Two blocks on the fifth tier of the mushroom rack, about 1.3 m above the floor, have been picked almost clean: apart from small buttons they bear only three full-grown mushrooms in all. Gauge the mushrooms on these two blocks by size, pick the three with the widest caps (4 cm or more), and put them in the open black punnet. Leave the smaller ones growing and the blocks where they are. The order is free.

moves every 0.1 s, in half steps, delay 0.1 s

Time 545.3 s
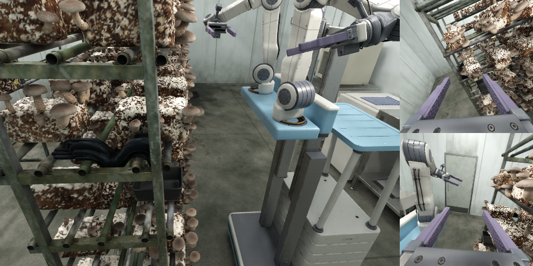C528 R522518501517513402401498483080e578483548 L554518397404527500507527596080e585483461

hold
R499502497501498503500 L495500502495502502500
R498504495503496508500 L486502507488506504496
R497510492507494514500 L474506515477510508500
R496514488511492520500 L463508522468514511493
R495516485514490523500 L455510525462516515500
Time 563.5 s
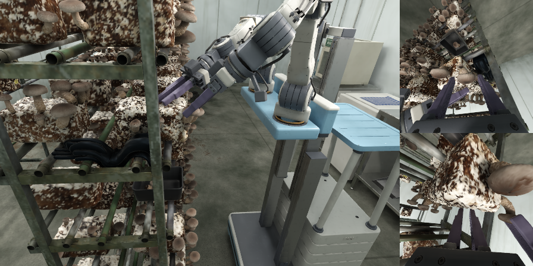C528 R471553395429544444567515427015e551511493 L491556384437574523461495408055e570489428

L492510503
L498504499500500500494
hold
L499500497500500500494
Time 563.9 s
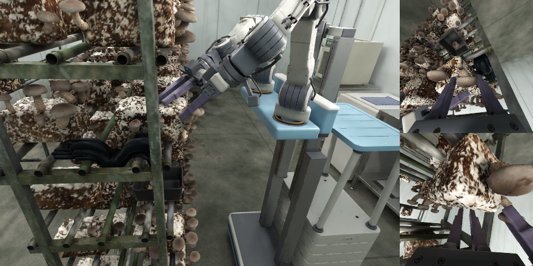C528 R471553395429543444567515427015e551511493 L489558385437574523461495408049e569489428

hold
L500500500500500500494
hold
hold
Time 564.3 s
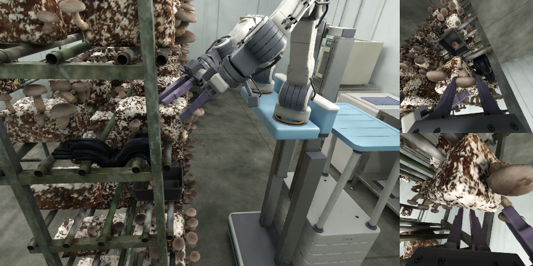C528 R471553395429543444567515427015e551510493 L489558385437574523461495408041e569490428

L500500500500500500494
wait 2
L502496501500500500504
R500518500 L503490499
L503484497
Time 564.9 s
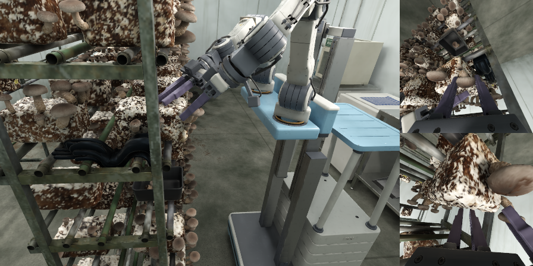C528 R471553395429543444567515427015e551510493 L489558385437574523461495408039e569490428

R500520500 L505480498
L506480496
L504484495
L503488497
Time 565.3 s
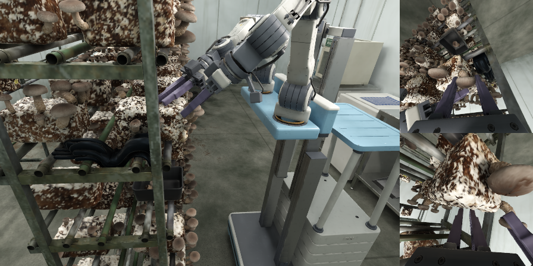C528 R471553395429543444567515427015e551510493 L489556385437574523461495408040e570489428

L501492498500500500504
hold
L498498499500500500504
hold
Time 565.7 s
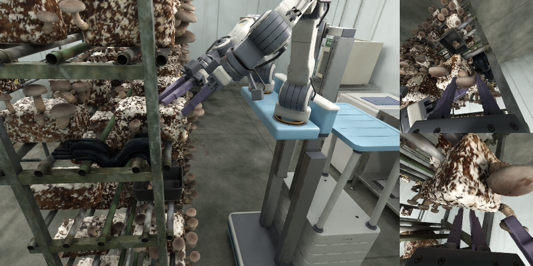C528 R471553395429543444567515427014e551510493 L490554385437574523461495408042e570489428

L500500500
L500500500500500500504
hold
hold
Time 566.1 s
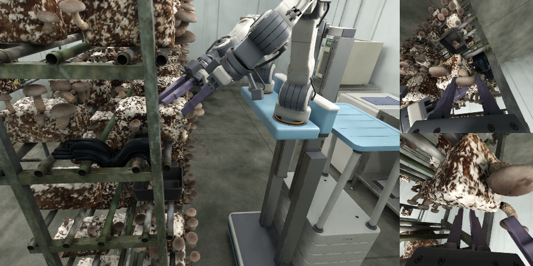C528 R471553395429543444567515427015e551510493 L490554385437574523461495408041e570489428

L498500499500500500504
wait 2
L500502500500500500504
R502518501 L503500497
R509512504504500500500 L517496490
R521504506 L534490481
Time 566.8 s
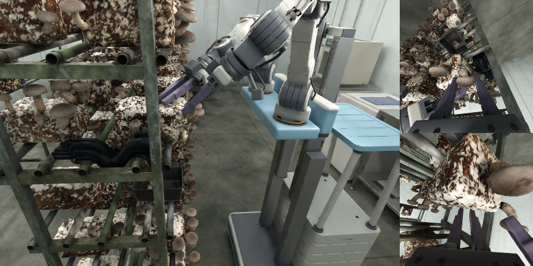C528 R471553395429543444567515427015e551510493 L490554385437574523461495408039e570489429

R535494510504502500500 L550496479503498499500
R547482513504502502500 L557508482504496500500
R551470512 L553542498509492499500
R551462512501502503500 L547572513511488500500
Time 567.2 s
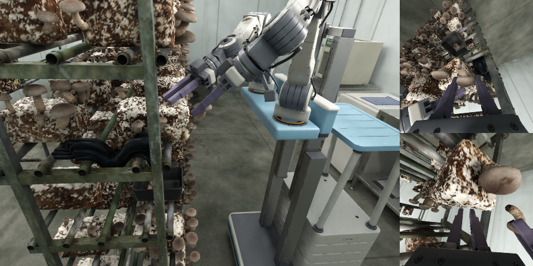C528 R476552396429543445566516427015e553508494 L497554382437574523462496408039e573489428

R550462514501502503500 L536602528514484502500
R549466513501502503500 L525620538514480502500
R540470514500502504500 L512632544516478502500
R533476515 L499636549514478502500
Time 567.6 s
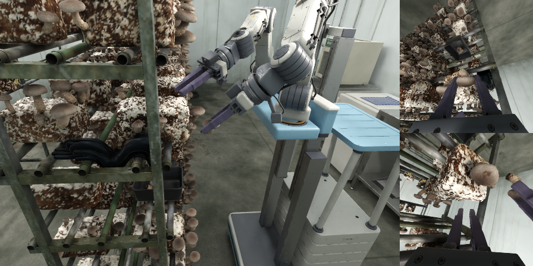C528 R483547398427542446565517426015e558503497 L502569385434571523470503405039e574488428

R520482515499500502500 L484636554514480502500
R511490515499498502500 L475632557515480500500
R498498516499496502500 L463628558515480500500
R488506519500494500500 L454624561515478500500
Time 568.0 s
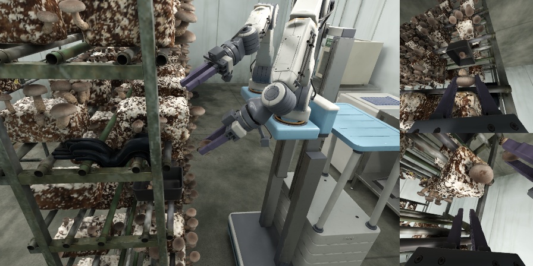C528 R486544400427541446565518426015e561500500 L500590394431569521480510403039e570491423

R476512523498492499500 L441618560513478499500
R464516524499490497500 L428610559512478496500
R451520530499488497500 L419600556511482494500
R439518533499488497500 L416588552509484495500
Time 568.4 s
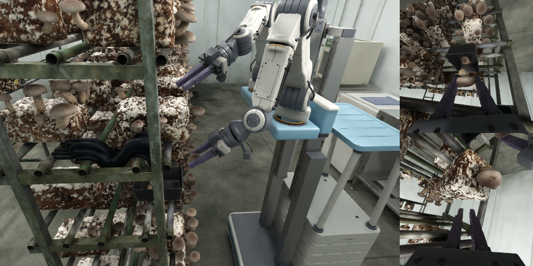C528 R483546403429541442568517429015e560499503 L490608403429568519491518402039e559498417

R434516536499488497500 L429570542506490496500
R440508532497490497500 L447552530
R458504524 L470530516
L484516507
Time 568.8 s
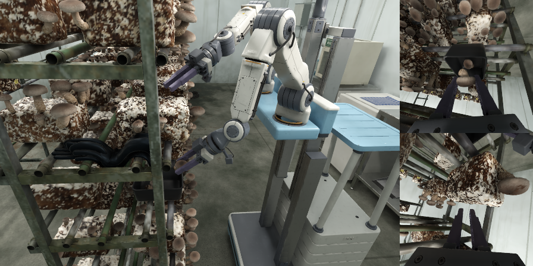C528 R473548408434542438573516433015e555499506 L479619409430569517497521402039e546506416

R491500505
hold
hold
hold
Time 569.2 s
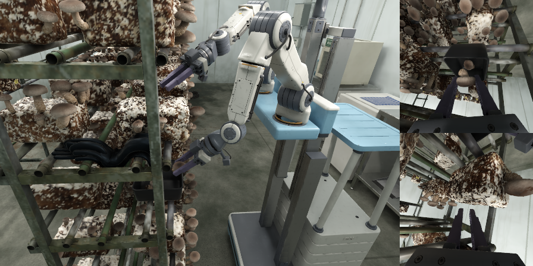C528 R471548410434542437573515434015e553499507 L478620409430569517497521402039e543508416

L500498511501502503500
L494502519498506506500
L470526520498508504500
L440556514
L425578508498504499500
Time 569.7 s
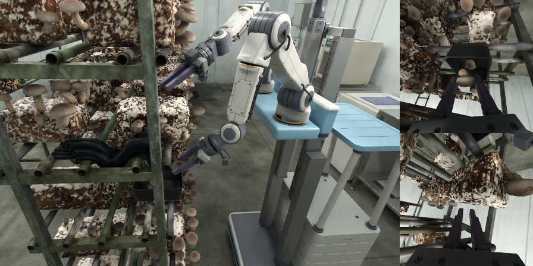C528 R471548409434542437573515434015e553499507 L478620411429568518495521402039e542509416

L426586507
L444578505
L462566504498500499511
L480544502
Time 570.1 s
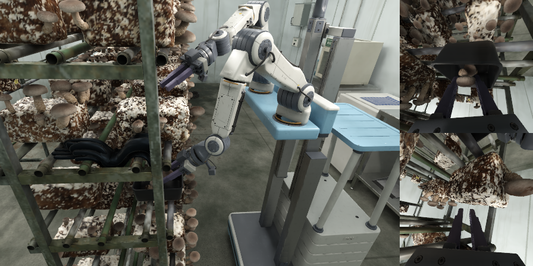C528 R471548409434542437573515434015e553499507 L466633413429568519493520402039e532521415

L490524503
hold
hold
hold
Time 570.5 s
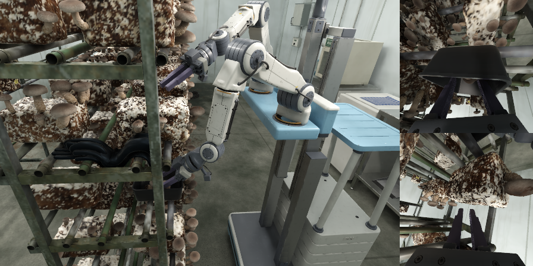C528 R471548409434542437573515434015e553499507 L463638413429568519493520402050e528526414

L500500500
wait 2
R508498497499502502500 L505492498
R516496492498504506500 L512480496
R528492485496508509500 L527458498501500503500
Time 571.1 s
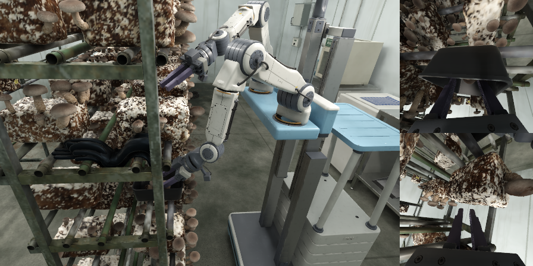C528 R471548409434541437573515433015e553499507 L463638413430568519493520402050e528526414

R534490481493508512500 L541436500
R534486481492508514500 L557414508502502505500
R531486482492508514500 L569398517503504508503
R525486486495506511500 L577392527504506512500
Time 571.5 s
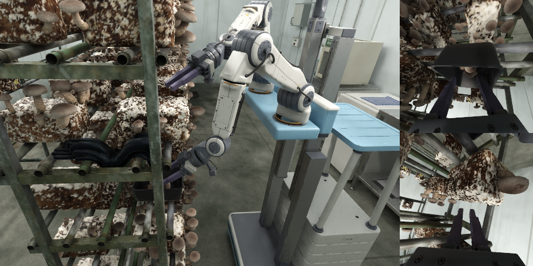C528 R476547407430536439569517430015e556498505 L469630413429567519493520402050e534518415

R518490488496506509500 L581388533505506513504
R513494490499506508500 L586390533505504515500
R511498489500506506500 L588390527505504515505
R510502487499506508500 L589392504500500515500
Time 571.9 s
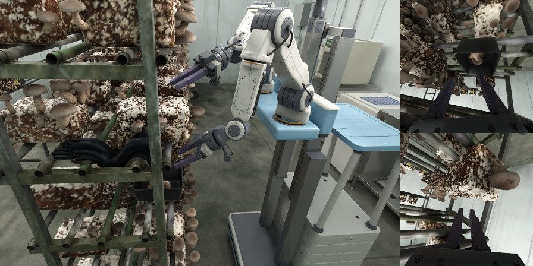C528 R479545405426531441566520427015e558499503 L481613417425562522489522403056e546504418

R505508487501506509500 L584394478496496516505
R492516493507506505500 L575398455490492513500
R480522502514506497500 L562406443487490512500
R469522511519504490500 L546414445485490509500
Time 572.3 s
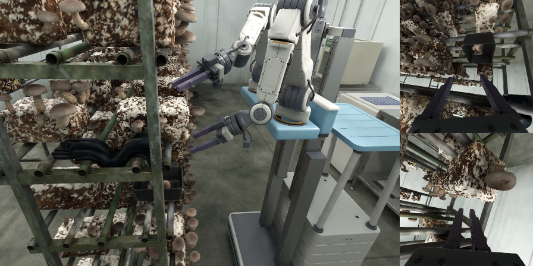C528 R480546403423528443563523426015e559501501 L494597416420556520489519403066e563493424

R466518514521498485500 L534422453486490507507
R469512507519492484500 L527418461487488505500
R474506500515486484500 L520410467487486505500
R481510494509484489500 L511396472484484507500
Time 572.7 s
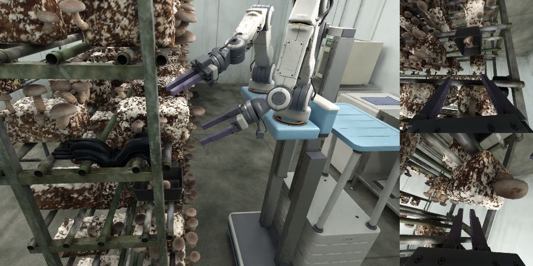C528 R475549405424539447564526428015e556502500 L501584408416554512493511401073e574487432

R485518494503486493500 L504386480482482508500
R491528494 L494396489484482508500
R497530497 L489414495486484507500
R499524497 L489444500
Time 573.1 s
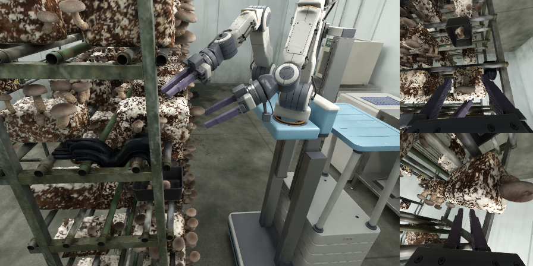C528 R472551404430544443570525433015e553503500 L502568404414551500502503400073e584483448

hold
hold
hold
hold
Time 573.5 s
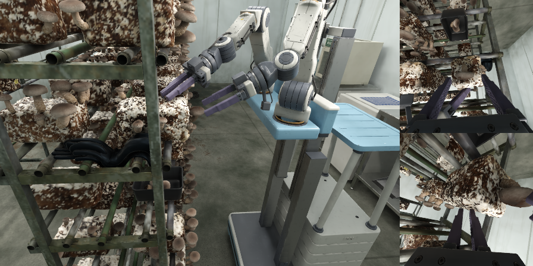C528 R472553404431544443571525434015e553503500 L501561404413549494507499400073e588483454

hold
L480510502500500500494
L462522504
L451530504500500500494
